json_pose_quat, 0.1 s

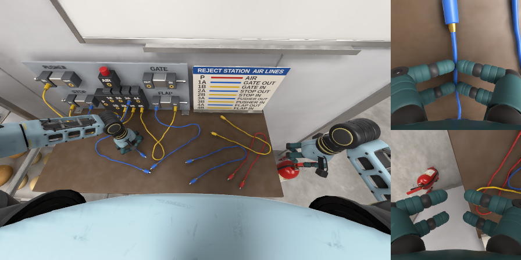R 289 -386 131, 0 0 -100, 29 96 0, 20, tips 19 -18 109, 19 18 109, -19 18 109, -19 -18 109. L 380 315 3, -1 -1 -100, -73 68 0, 1, tips 19 8 108, 19 -9 109, -19 -8 109, -19 8 109. Base. Head 1 62. Camera 117 1 675, 47 1 -88, 2 -100 0
{"right": {"position": [0.289, -0.386, 0.131], "rotation": [0.000, -0.147, -0.989, -0.001], "gripper": 0.020, "thumb": [0.019, -0.018, 0.109], "index": [0.019, 0.018, 0.109], "middle": [-0.019, 0.018, 0.109], "ring": [-0.019, -0.018, 0.109]}, "left": {"position": [0.380, 0.315, 0.003], "rotation": [0.004, 0.399, -0.917, 0.002], "gripper": 0.001, "thumb": [0.019, 0.008, 0.108], "index": [0.019, -0.009, 0.109], "middle": [-0.019, -0.008, 0.109], "ring": [-0.019, 0.008, 0.109]}, "base": [0.000, 0.000, 0.000], "head": [0.022, 1.079]}

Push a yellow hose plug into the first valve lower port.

{"right": {"position": [0.288, -0.386, 0.131]}, "left": {"position": [0.380, 0.315, 0.002], "rotation": [0.003, 0.400, -0.916, 0.001], "thumb": [0.019, 0.007, 0.108], "index": [0.019, -0.008, 0.108], "middle": [-0.019, -0.007, 0.108], "ring": [-0.019, 0.006, 0.108]}, "base": [0.000, 0.000, -0.001]}
